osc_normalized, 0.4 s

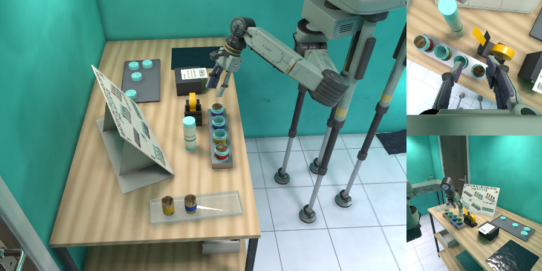R 638 20 182, 42 6 -90, 14 -99 0, 51. Base. Camera 1075 1052 1031, -25 -67 -70, -93 36 -2

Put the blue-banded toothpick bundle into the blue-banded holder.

[0.323, 0.483, 0.049, -0.002, 0.000, 0.133, 0.16, 0.000, 0.000, 0.000]
